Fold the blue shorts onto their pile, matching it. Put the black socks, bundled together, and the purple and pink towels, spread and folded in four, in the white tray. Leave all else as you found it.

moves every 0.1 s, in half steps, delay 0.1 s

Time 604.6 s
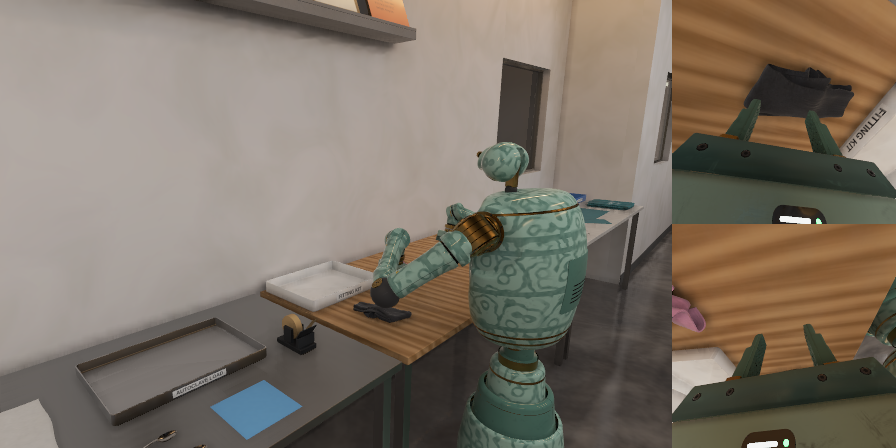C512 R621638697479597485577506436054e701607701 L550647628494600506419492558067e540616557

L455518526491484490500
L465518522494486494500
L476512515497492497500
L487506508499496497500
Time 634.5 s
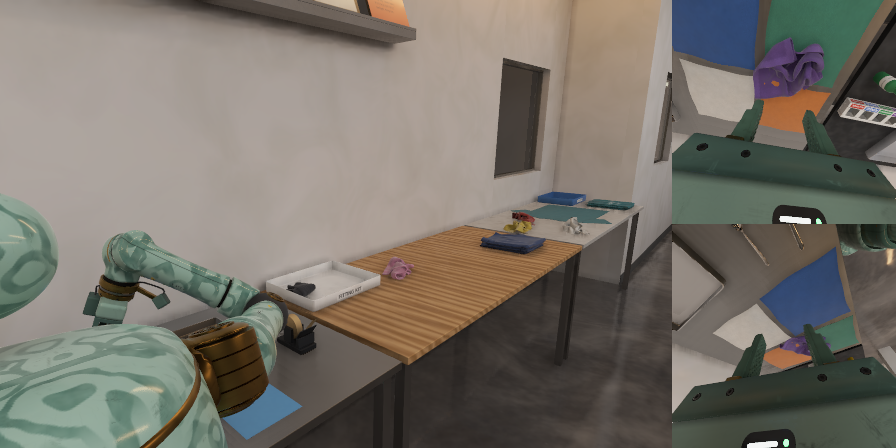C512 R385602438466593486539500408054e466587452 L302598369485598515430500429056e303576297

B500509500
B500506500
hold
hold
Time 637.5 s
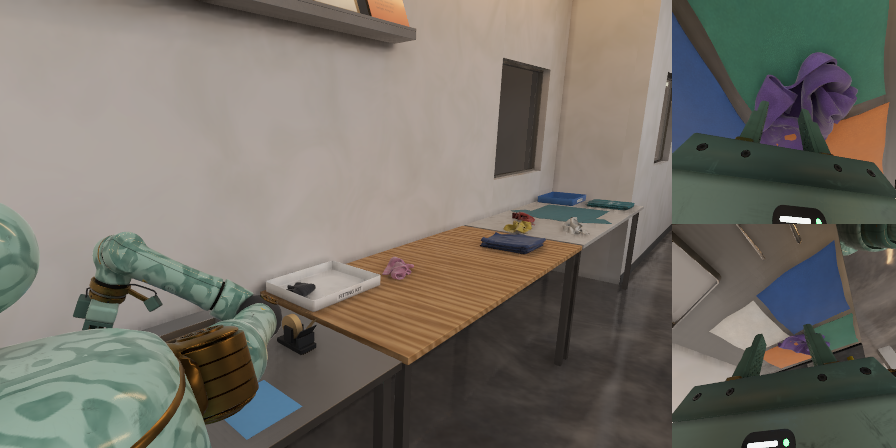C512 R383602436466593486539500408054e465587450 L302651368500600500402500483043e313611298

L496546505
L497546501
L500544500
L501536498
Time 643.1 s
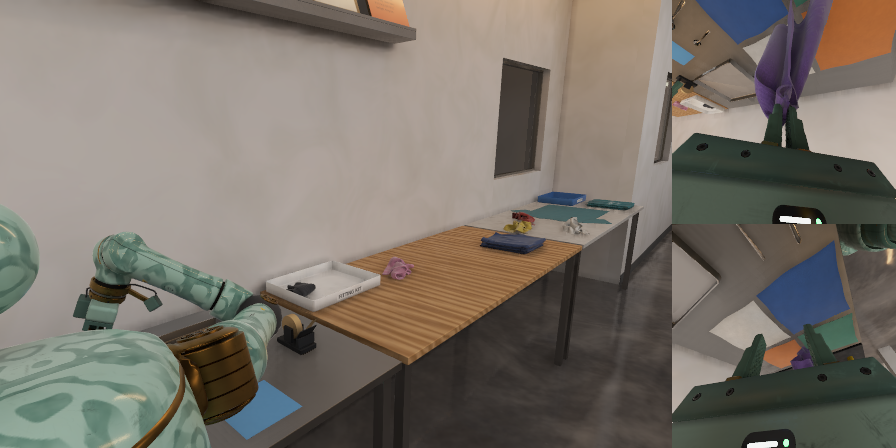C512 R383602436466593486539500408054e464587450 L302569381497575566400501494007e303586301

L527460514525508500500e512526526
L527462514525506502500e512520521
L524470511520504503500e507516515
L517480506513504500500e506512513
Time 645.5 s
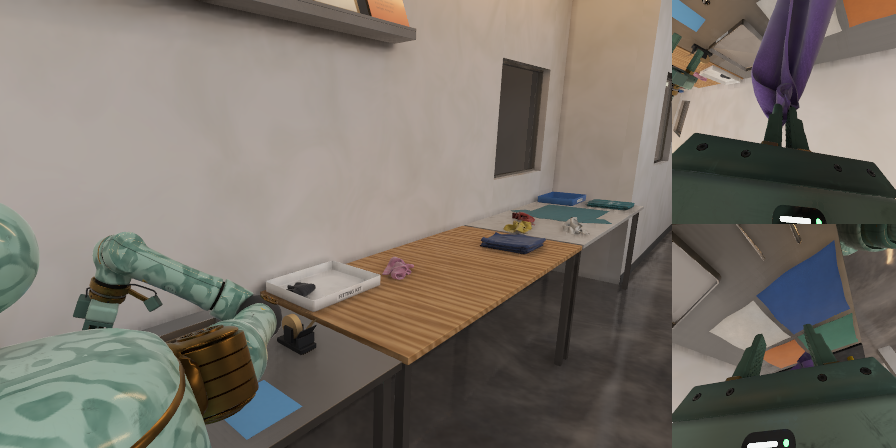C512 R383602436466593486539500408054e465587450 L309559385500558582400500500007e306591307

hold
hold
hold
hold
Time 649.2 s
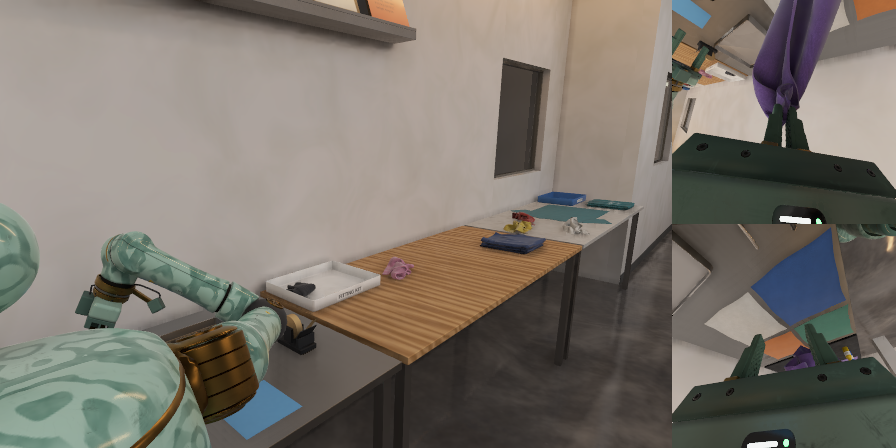C512 R383599433455587480540500408057e469590449 L314554385503554584400501503007e306589308

R501476479489498524503 L530464500509506499500
R502476477488498523500 L528464499509506499500e501490515
R502476477488498523500 L529462497511506500500
R501476479489498524500 L530462500511508500500
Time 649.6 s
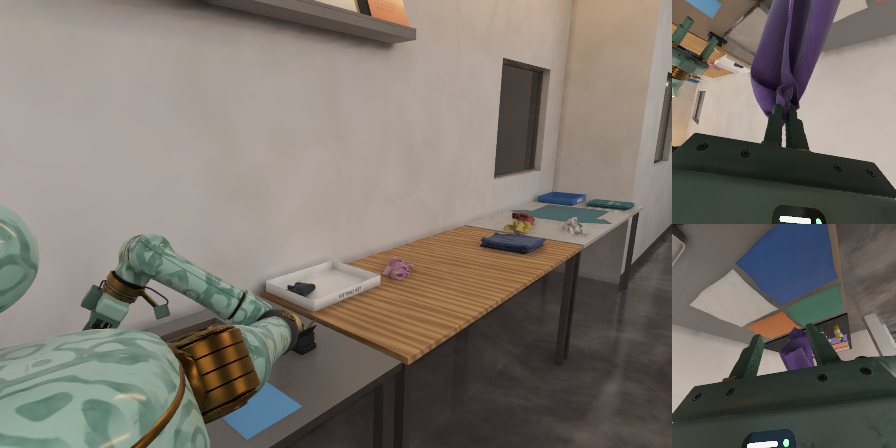C512 R384593428441576473541499409060e474595447 L320546385507548587400501507007e306586310

R502474477489496526503 L528462499509508499500
R502474477488496523500e514536484 L529464497509506499500
R503476480488498523500 L529466497509506499500
R503476480489498524500 L528464499509506499500
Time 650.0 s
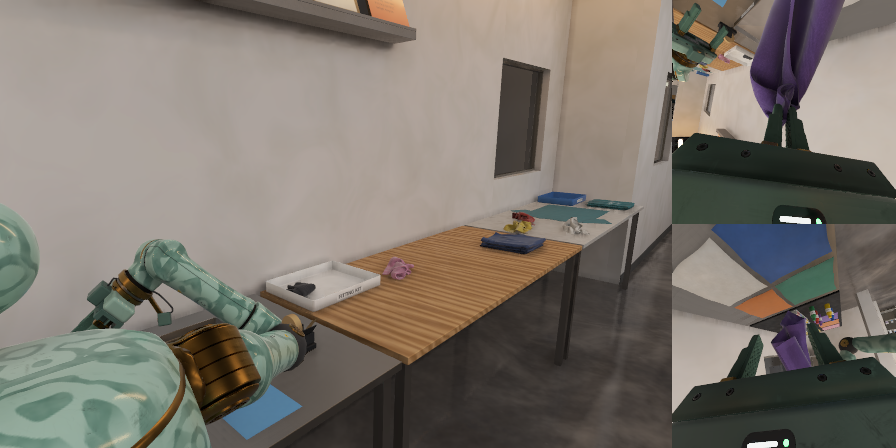C512 R384588423428560465543499410063e478602443 L326538385511542590401501512007e306582313

R504474478489498524503 L530464500509506499500e505486521
R502474477488498523500 L530462500511506500500e507486524
R501474479488498523500 L528464499509506499500e506486519
R502480484491498518500 L522472499507506498500
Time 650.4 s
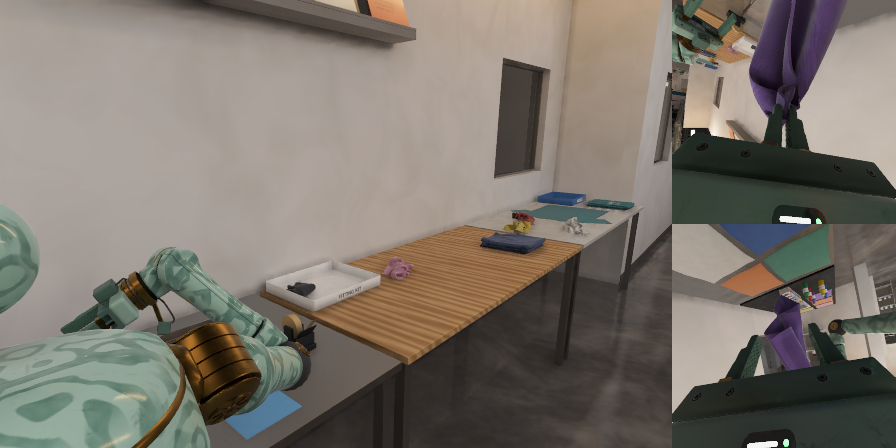C512 R384582419419543460545500410066e480610439 L332530385515536592401500516007e307578317

R504486489495498513500 L515482499506504500500
L509490499
R501498498
hold
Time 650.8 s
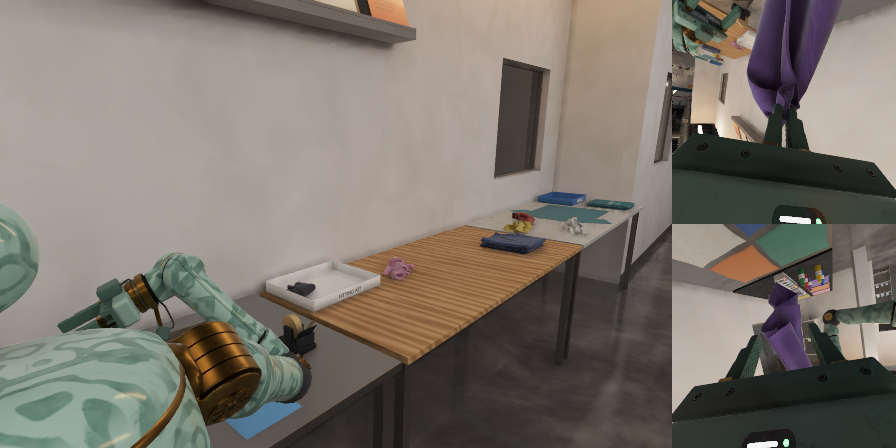C512 R385581417417538458545500411066e480612437 L334528385517534593402500518007e307577318

hold
hold
B500499500
B500497500
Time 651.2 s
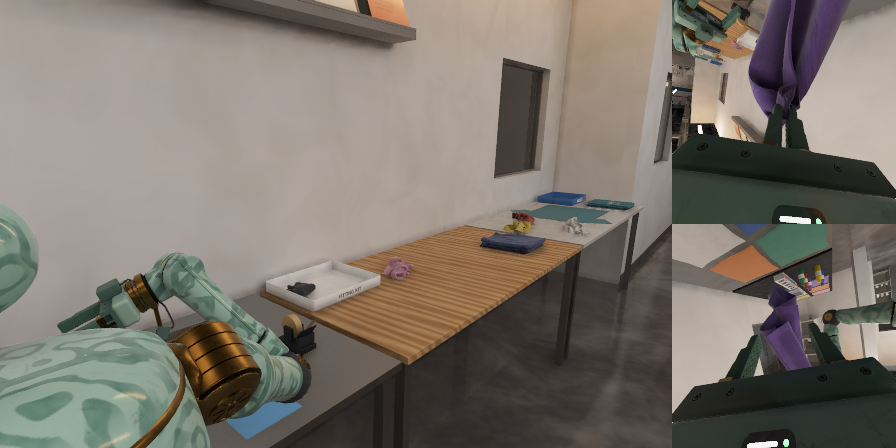C512 R385581417417538458545500411066e480612437 L334528385517534593402500518007e307577318

B500494500
B500491500
B500488500
B500486500
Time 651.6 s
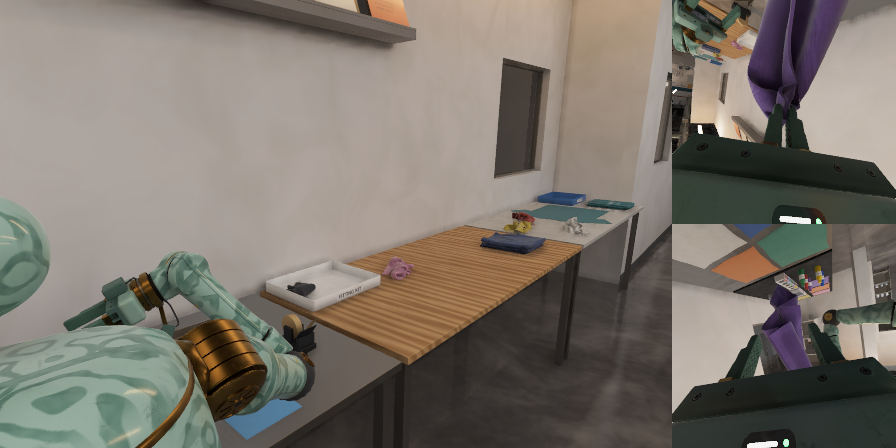C512 R387581420417538458545500411066e483612440 L337528388517534593402500518007e310577321

B500483500
B500481500
B500478500
B499475500
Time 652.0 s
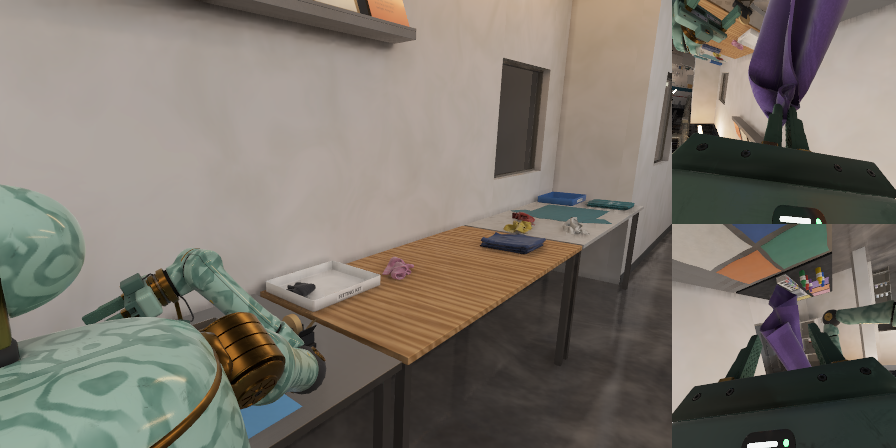C512 R393581426417538458545500411066e489612446 L343528394517534593402500518007e316577327

B499473500
L503498499 B500471500
B500469500
B500466500
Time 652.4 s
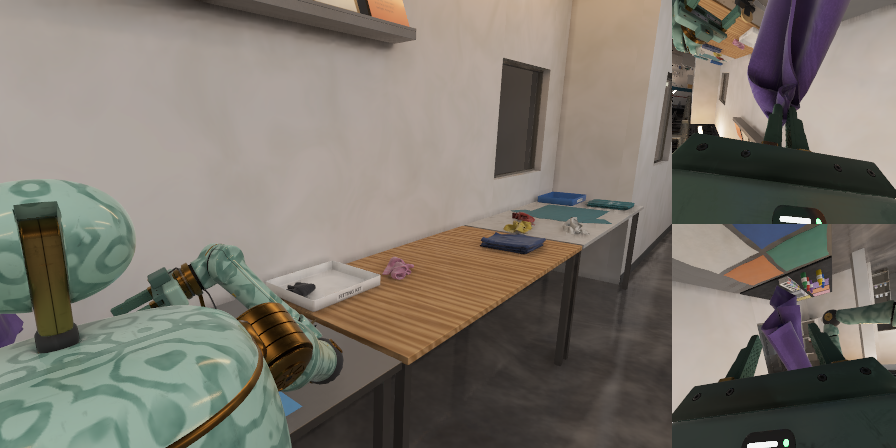C512 R403581435417538458545500411066e498612455 L352528403517534593402500518007e325577336

B500464500
B499461500
B499459500
R501498498 B500457500
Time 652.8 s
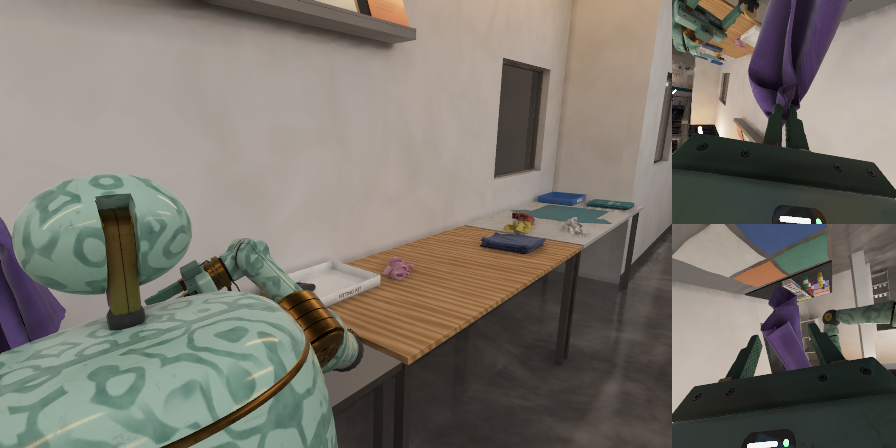C512 R415581447417538458545500411066e510612467 L365528415517534593402500518007e338577348

B500455501
B500453501
B499451500
B499450500
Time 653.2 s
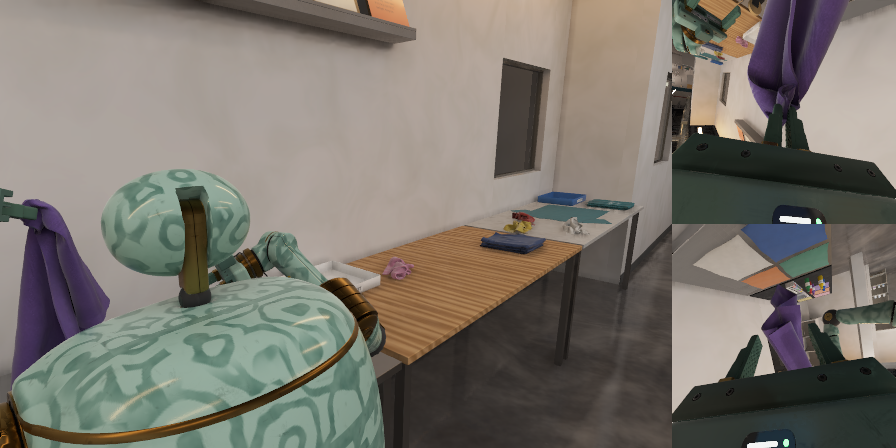C512 R429580462417538458545500411066e525612482 L379528430517534593402500518007e352577363

B499449500
B500447500
B500446500
B499444500
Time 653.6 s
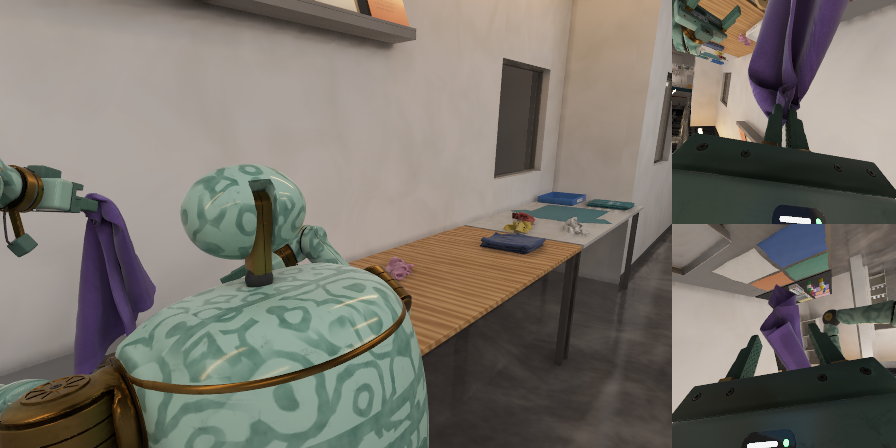C512 R446580478417538458545500411066e541612498 L396528446517534593402500518007e369577379

B499443500
B500442500
B500442500
B499441500
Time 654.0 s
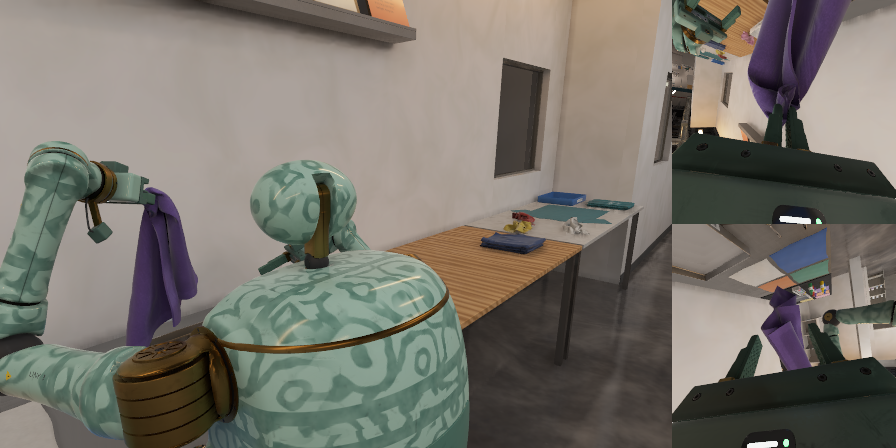C512 R465580497417538458545500411066e560612516 L414528464517534593402500518007e387577397

B499440501
B500439501
B500439500
B499438500
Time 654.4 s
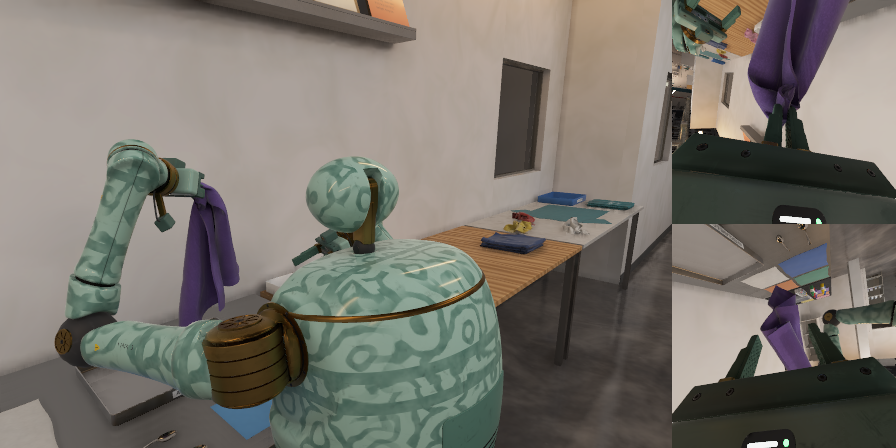C512 R484580516418538458546500411066e579612536 L433528483516534593402500517007e407577416

B499439500
B499438500
B499438500
B500439500
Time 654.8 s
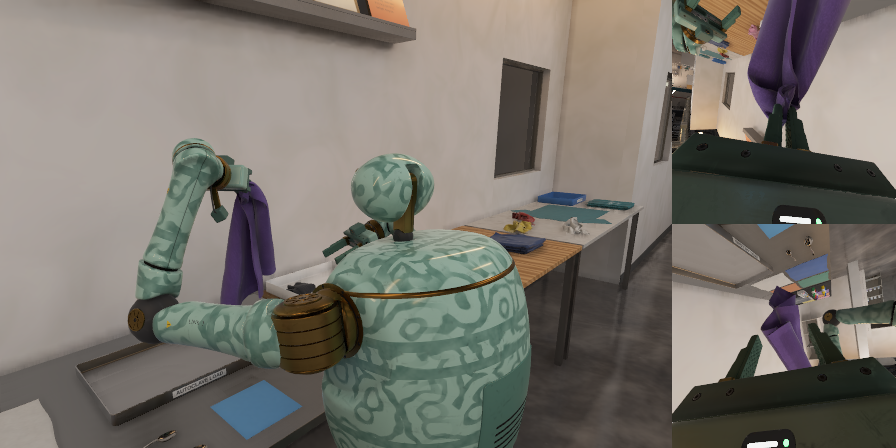C512 R503580535418538458546500411066e598612555 L453528503516534593402500517007e426577436

B500439500
B499440500
B499440500
B500441500
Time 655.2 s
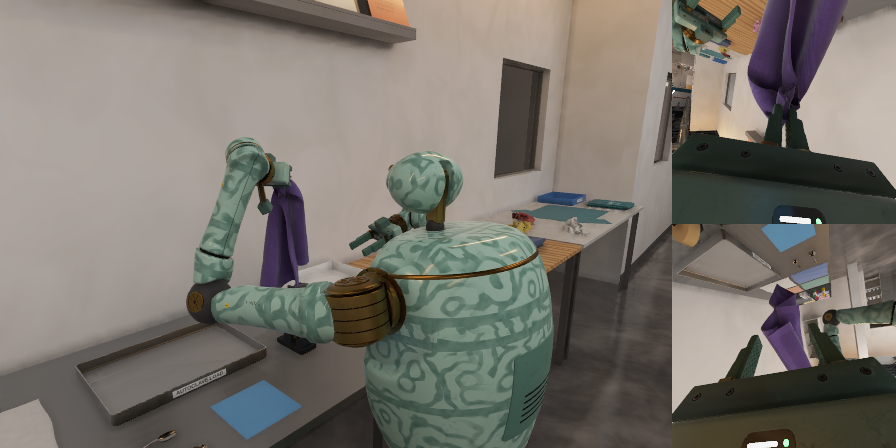C512 R523580554418538458546500411066e617612574 L472528522516534593402500517007e445577455

B500441500
B499443501
B499443501
B499444500
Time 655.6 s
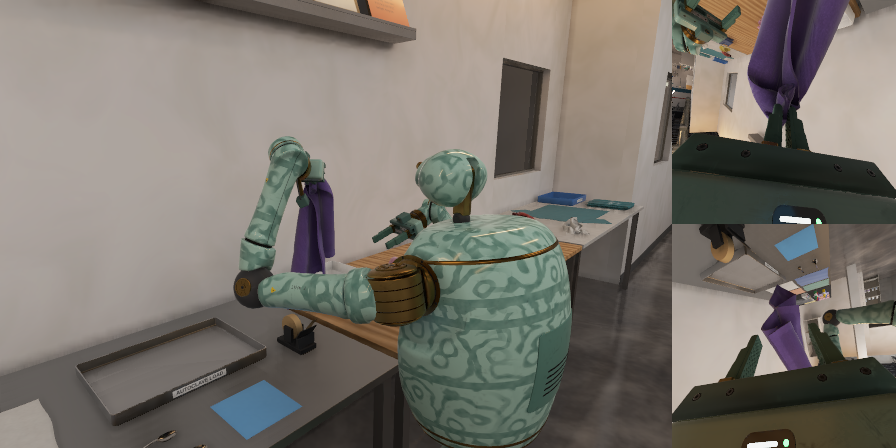C512 R541580572418538458546500411066e636612593 L491528540516534593402500517007e464577473

B500446500
B500447500
B499449500
B499449500
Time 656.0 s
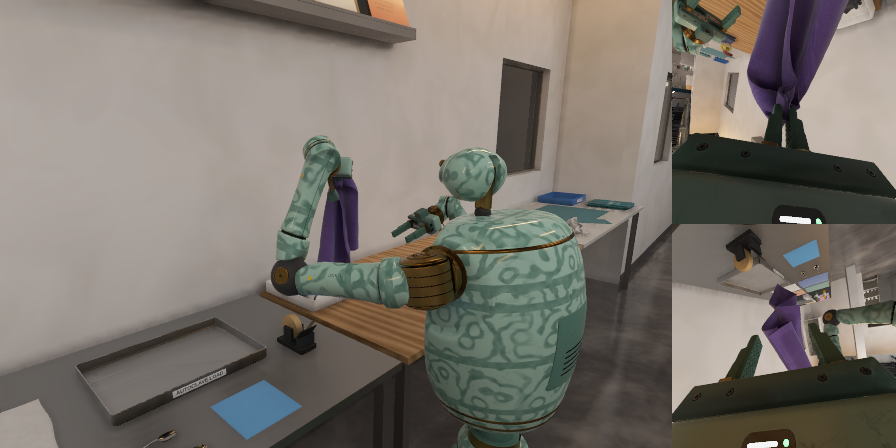C512 R557581589418538458546500411066e653612609 L507528557516534593402500517007e481577490

B500452500
B500454500
B500455500
B499457500
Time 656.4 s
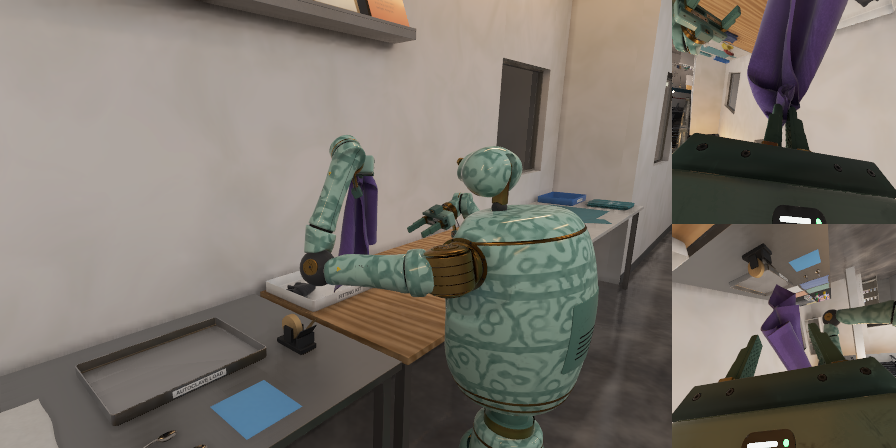C512 R572581604418538458546500411066e667612624 L522528572516534593402500517007e495577504

B499458500
B500461500
B500464500
B500466500
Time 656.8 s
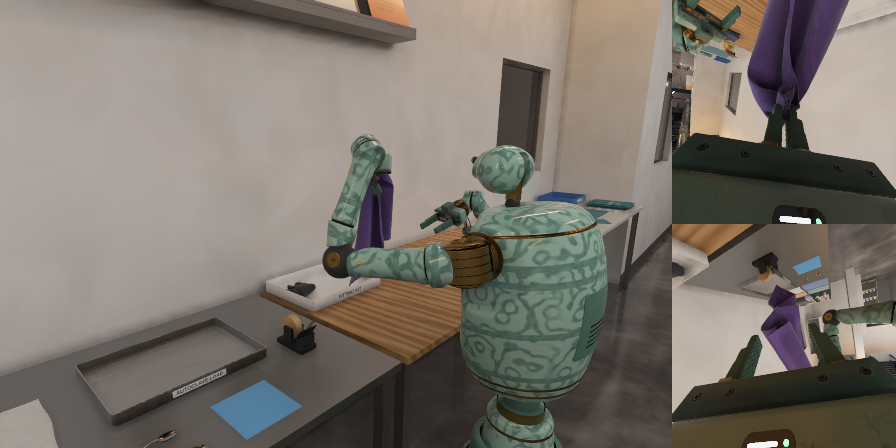C512 R585580616418538458546500411066e680612636 L535528584516534593402500517007e508577517

B500468500
B499470500
B499473500
B500475500
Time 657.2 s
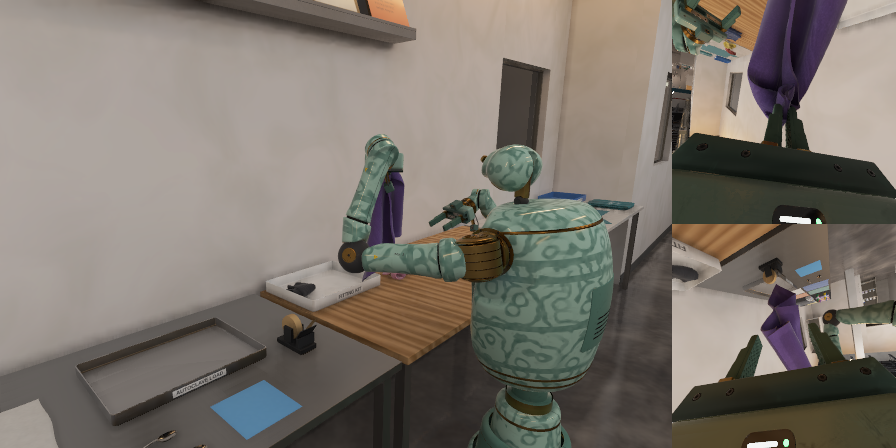C512 R595580626418538458546500411066e690612646 L545528594516534593402500517007e518577526

B500478501
B500481501
B500483500
B500486499
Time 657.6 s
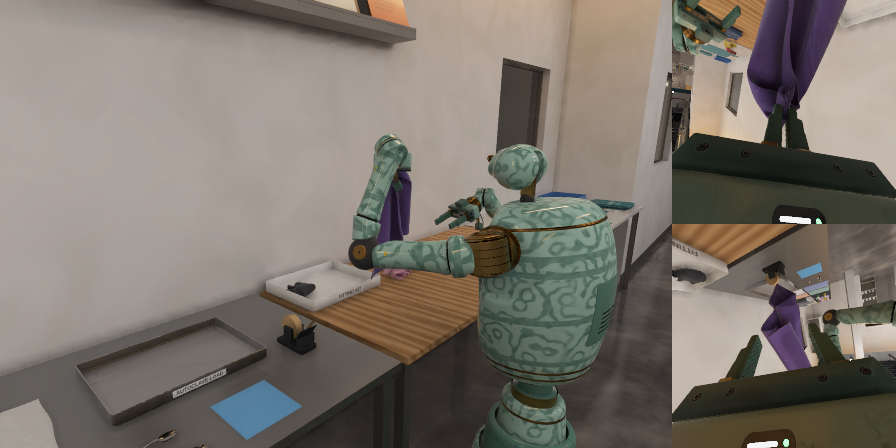C512 R601580632418538458546500411066e696612652 L551528600516534593401500517007e524577532

B500488500
B500491500
B500494500
B500497500
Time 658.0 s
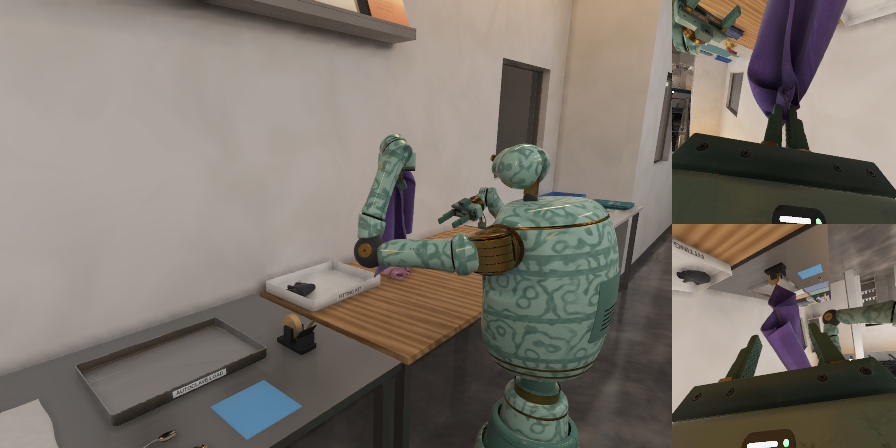C512 R604580635418538458546500411066e699612655 L554528603516534593401500517007e527577536

B501497500
B504491500
B509480500
B515469500
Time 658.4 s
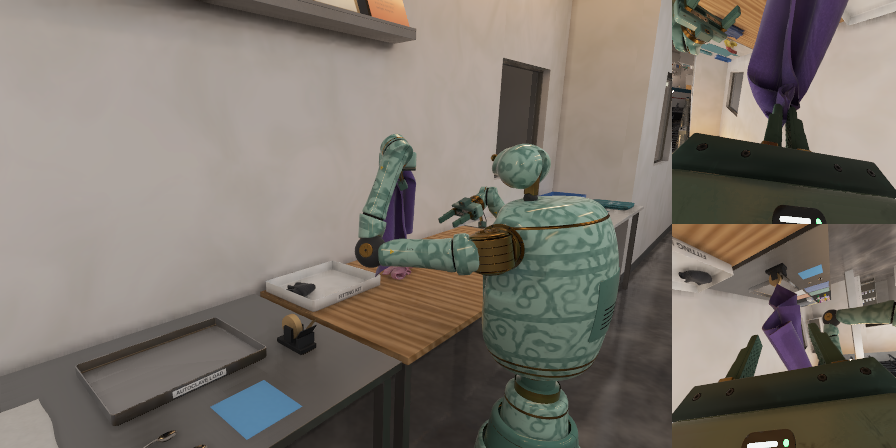C512 R605580639418538458546501411066e700612660 L555527606516533593401500517007e529577540

R506502508497500501500 B519461500
B522456500
B523454500
B522457500
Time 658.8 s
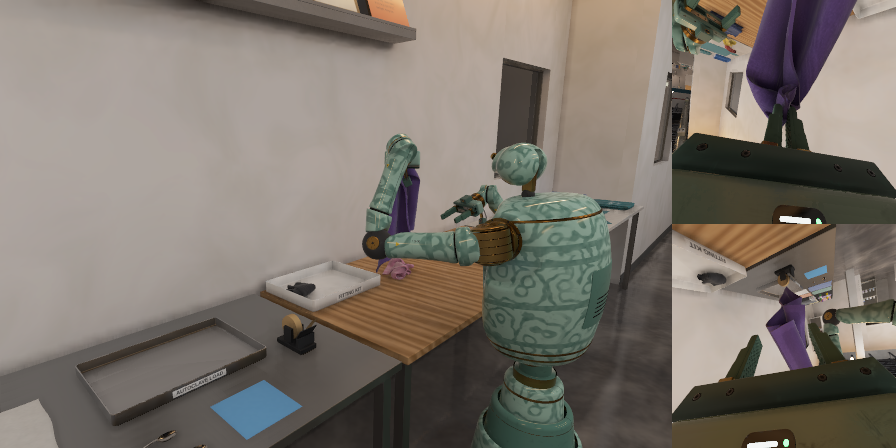C512 R612581660417537458546500411066e707612680 L562528627516534593401500517007e535577560

B519462500
B515470500
B510480500
B504491500
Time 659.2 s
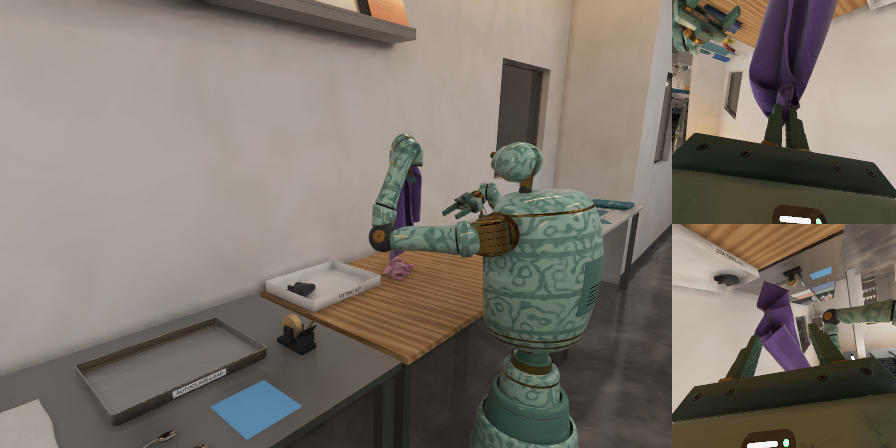C512 R617581675417537457546500411066e712612694 L567528643516534593401500517007e540577575

hold
hold
hold
hold
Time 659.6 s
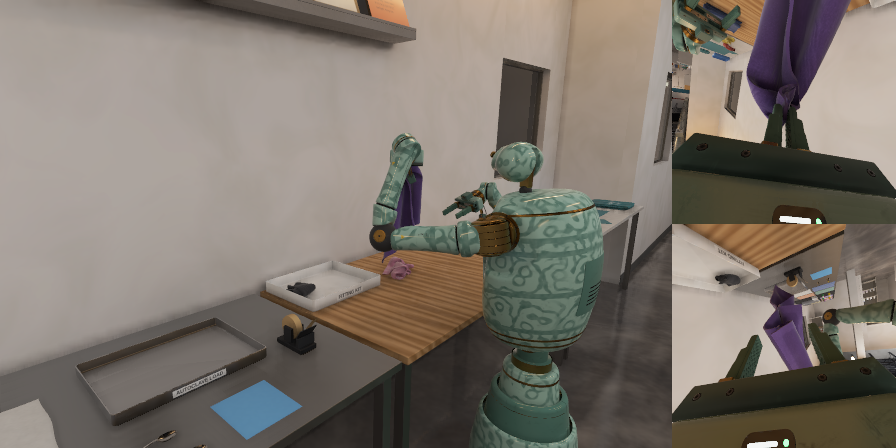C512 R617580674417537458546500411066e712612694 L567528642516534593401500517007e540577575

hold
hold
hold
hold
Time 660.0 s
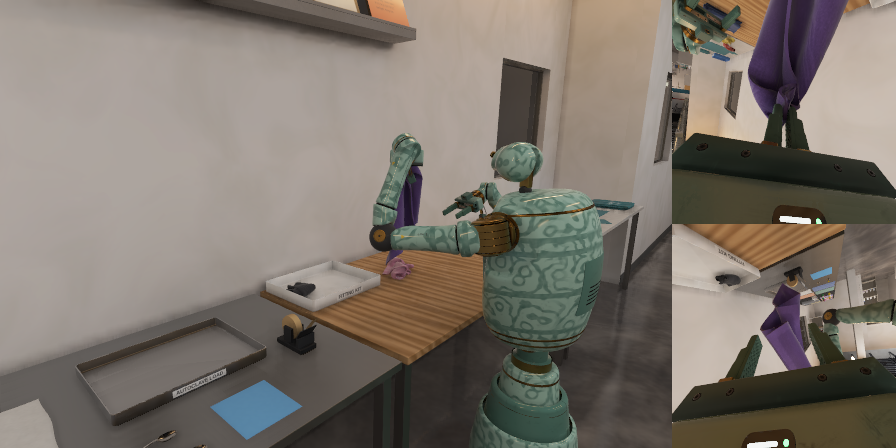C512 R617580674417537458546500411066e712612694 L567528642516534593401500517007e540577575

hold
hold
hold
hold
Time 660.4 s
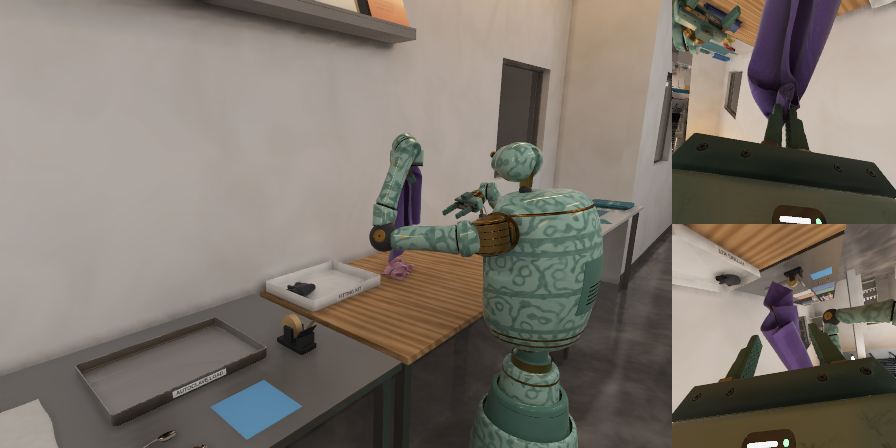C512 R617581675417537458546500411066e712612694 L567528642516534593401500517007e540577575

hold
hold
hold
hold
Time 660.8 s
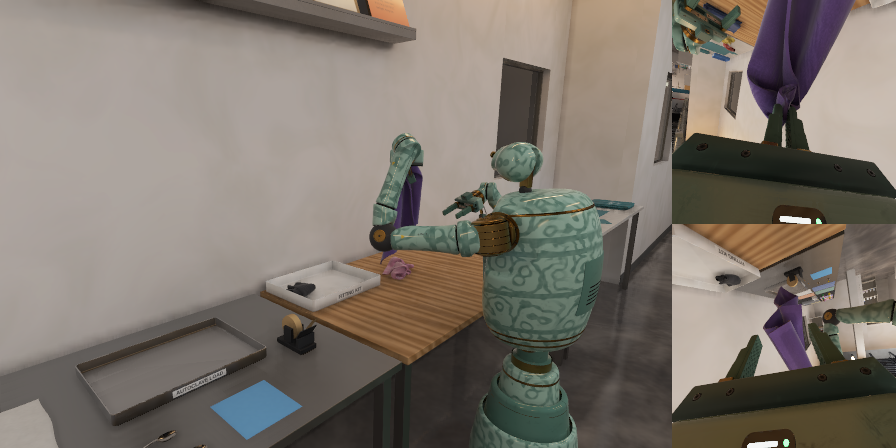C512 R617581675417537458546500411066e712612694 L567528642516534593401500517007e540577575

hold
hold
hold
hold
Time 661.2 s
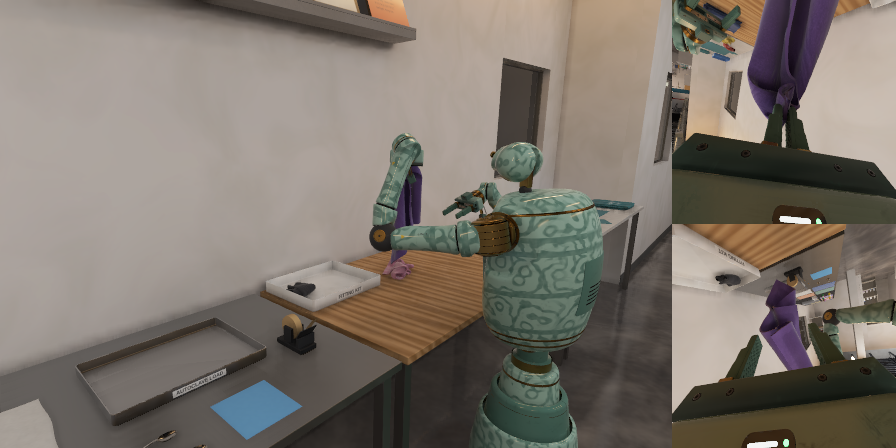C512 R617581675417537458546500411066e712612694 L567528642516534593401500517007e540577575

hold
hold
hold
hold
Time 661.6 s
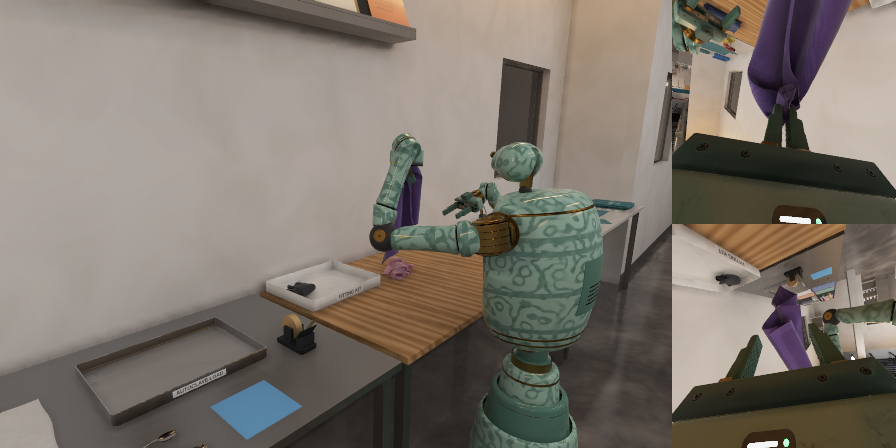C512 R617581675417537458546500411066e712612694 L567528642516534593401500517007e540577575

hold
hold
hold
hold
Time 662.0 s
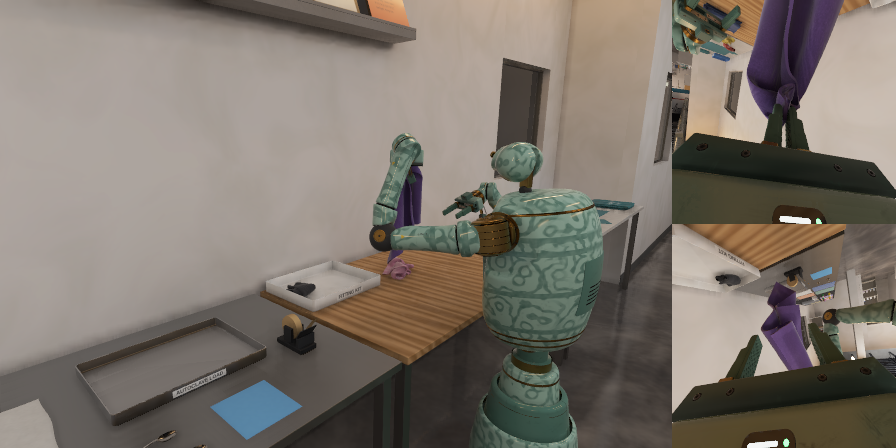C512 R617581675417537458546500411066e712612694 L567528642516534593401500517007e540577575

hold
hold
hold
hold
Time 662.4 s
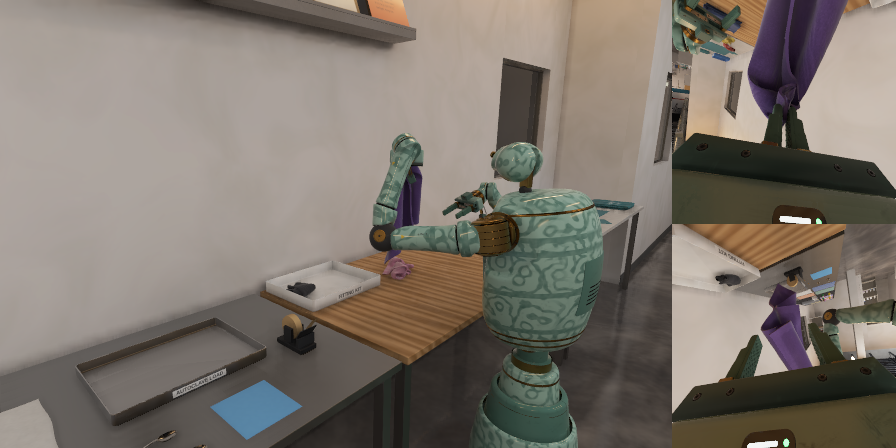C512 R617581675417537458546500411066e712612694 L567528642516534593401500517007e540577575

hold
hold
hold
hold
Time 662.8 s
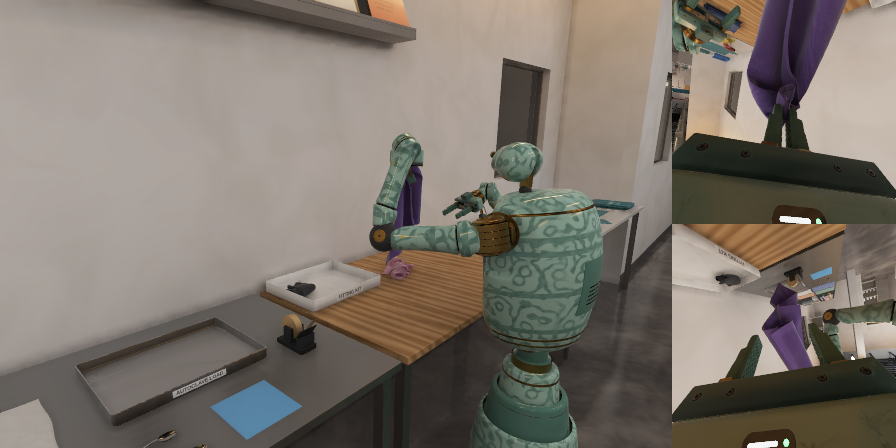C512 R617581675417537458546500411066e712612694 L567528642516534593401500517007e540577575

hold
hold
hold
hold
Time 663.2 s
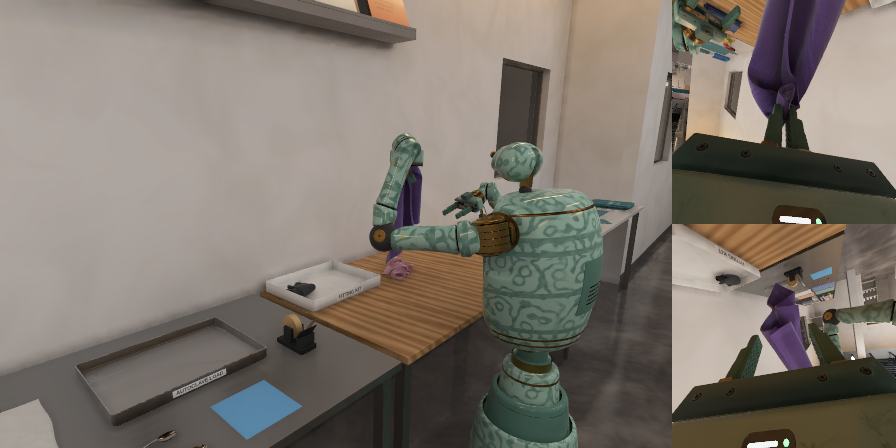C512 R617581675417537458546500411066e712612694 L567528642516534593401500517007e540577575

hold
hold
hold
hold
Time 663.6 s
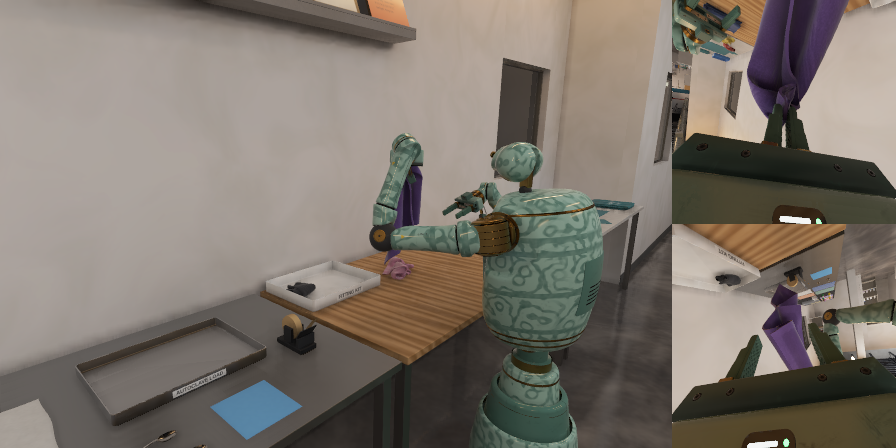C512 R617581675417537458546500411066e712612694 L567528642516534593401500517007e540577575

hold
hold
hold
hold
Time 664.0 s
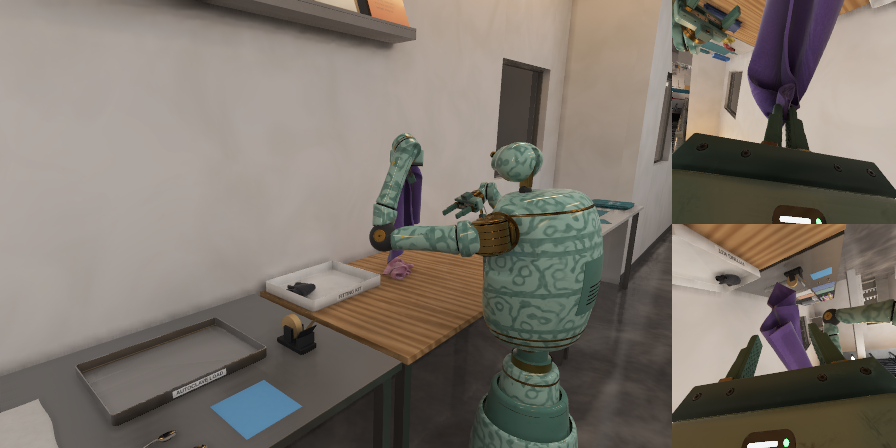C512 R617581675417537458546500411066e712612694 L567528642516534593401500517007e540577575

hold
hold
hold
hold
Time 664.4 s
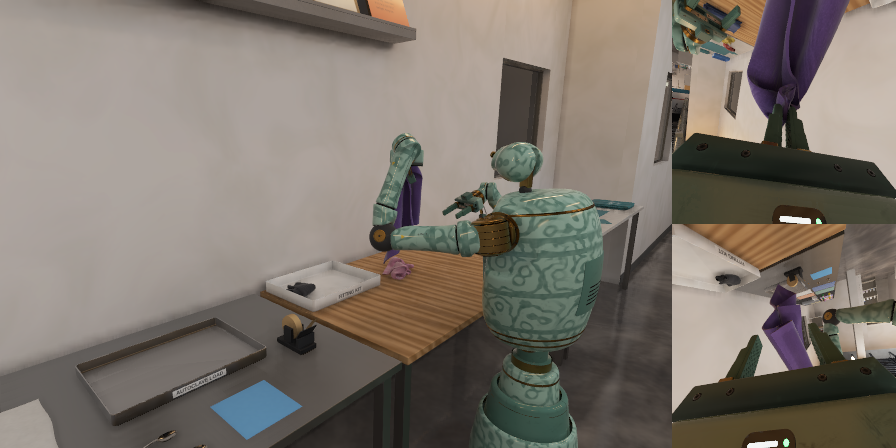C512 R617581675417537458546500411066e712612694 L567528642516534593401500517007e540577575

hold
hold
hold
hold
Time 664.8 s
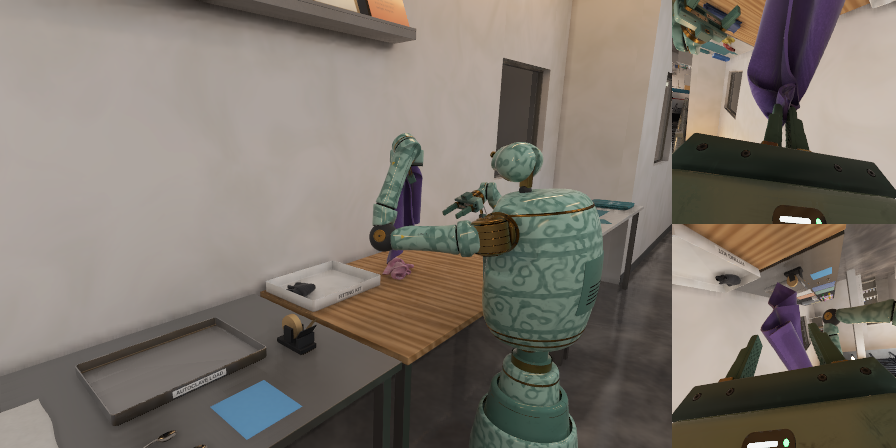C512 R617581675417537458546500411066e712612694 L567528642516534593401500517007e540577575

hold
hold
hold
hold
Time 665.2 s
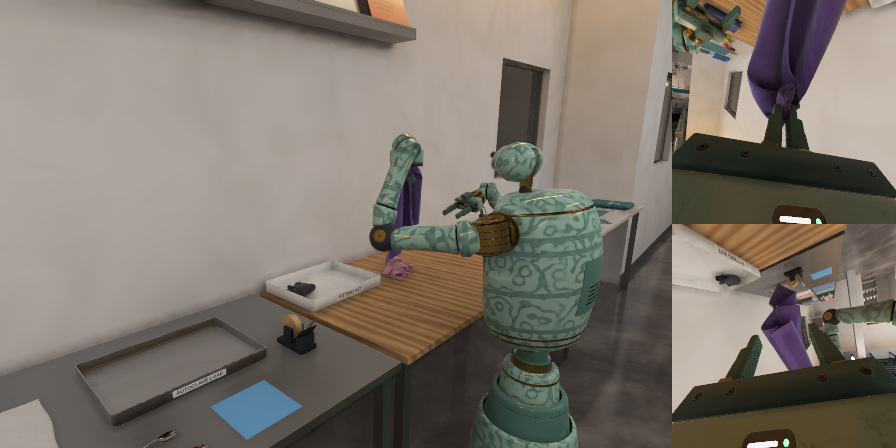C512 R617581675417537458546500411066e712612694 L567528642516534593401500517007e540577575

hold
hold
hold
hold
